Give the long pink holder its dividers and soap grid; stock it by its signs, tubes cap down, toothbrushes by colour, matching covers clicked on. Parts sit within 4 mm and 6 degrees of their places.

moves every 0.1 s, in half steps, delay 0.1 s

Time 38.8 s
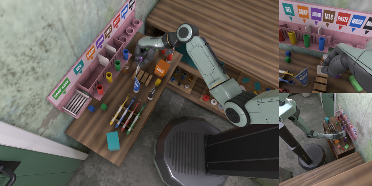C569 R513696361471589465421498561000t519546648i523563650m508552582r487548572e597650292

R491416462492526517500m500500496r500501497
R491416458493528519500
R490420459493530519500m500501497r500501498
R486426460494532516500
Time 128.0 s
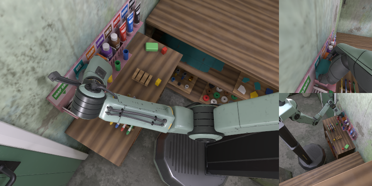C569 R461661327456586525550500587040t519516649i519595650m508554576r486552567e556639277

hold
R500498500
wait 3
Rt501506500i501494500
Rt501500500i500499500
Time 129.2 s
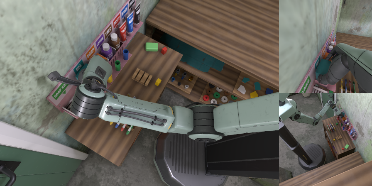C569 R461661327456586525550500587044t520513649i519598650m508554576r486552567e556639277

Rt500494500i500506500m500499506r500498505
Rt500496500m500498509r500499506
Rm500499509r500499506
R504488498m500500506r500499506
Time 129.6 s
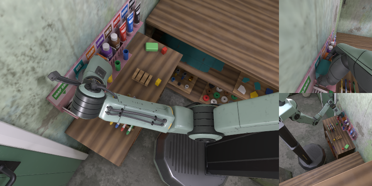C569 R461661327456586525550500587050t519508649i519604650m508552585r486551573e556639277

R509466496m500500504r500498505
R520464491499494498500r500498504
R536488488497480495500
R551514487497470493500t500503500i500496500
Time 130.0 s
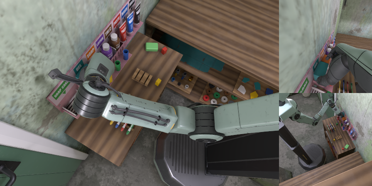C569 R464655326456587523546500589050t520508649i519604650m508552589r487548579e557639276

R556528487497466495500t500506500i500493500r500500501
R553536486497464495500t500509500i500490500
R551540487497464493500t500511500i500490500
R550542488497464493500t500510500i501490500
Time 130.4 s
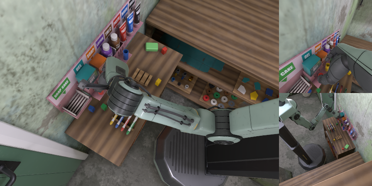C569 R478663322457590507518501598036t520518649i519593650m508552589r487548580e579648276

R550542488497466495500t500510500i501490500
R550542488497466495500t500510500i501489500
R549542491497464493500t500510500i501489500
R542546491497464493500t500510500i501489500
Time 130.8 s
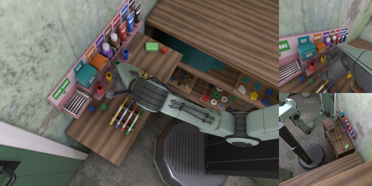C569 R489673319461592494491503600017t519530649i521579650m508552589r487548580e596652274

R539550493497464495500t500510500i500495500
R536552497497464495500t500504500i500496500
R534554497497466493500i500499500
R530558497497466493500t500504499i501495499r500500499
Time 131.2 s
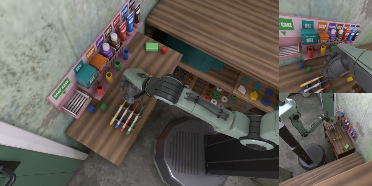C569 R496683317468593483467506594006t520538649i521573650m508552589r487548580e606653272

R526558499497464495500t500502500i500499500r500501500
R525560502497464493500t500503499i500498499r500500499
R525560502497466493500t499500500i500502500r500500501
R524560500497466495500t499500500
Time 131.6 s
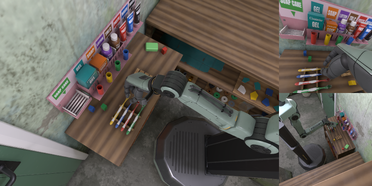C569 R503696317479594474443511582001t520541648i521570649m508552589r487549579e611653270

R524562500497464495500t500499500
R522556501497468495500
R516542501499474494500
R511528499500482496500
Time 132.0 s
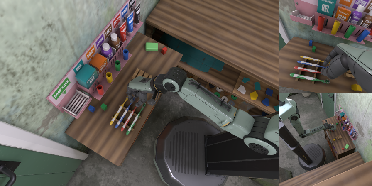C569 R508709316491594468425515564003t519540648i522572650m508552589r487548580e611653270

R506516499499490498500
R503506501
hold
R500500500
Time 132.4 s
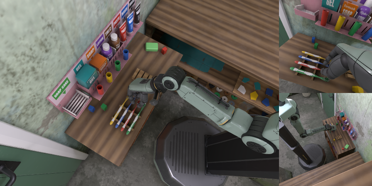C569 R510712316495594467421516559003t519540648i522572650m508552589r487548580e609653271

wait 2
R500524496499500498500
R501546493
R499546494499500498500
R499536494499500498500
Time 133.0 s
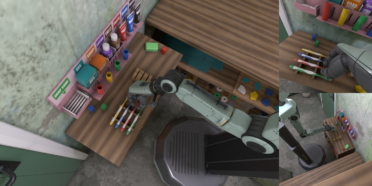C569 R510719315496594466421518559003t519540648i522572650m508552589r487548580e609653271

R498524496
R499512498t500501500
R500506500t500504500i500497500
R498504501
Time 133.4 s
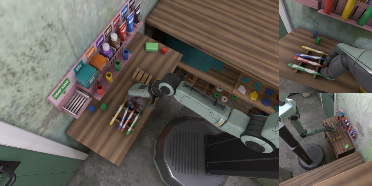C569 R509723315496594466421518559003t519541648i522572650m508552589r487548580e608653271

Rt500504500i500497500
Rt500504500i500497500
Ri500497500
Rt500499500i500500501
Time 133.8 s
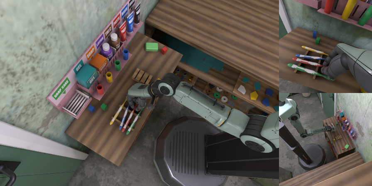C569 R509724315496594466421518559000t519545649i522569650m508552589r487548580e608653272

Rt500503499i500497499r500500499
Rt501507497i501493497m500500497r500500496
Rt501510497i502491497m500500496
Rm500500496r500500496
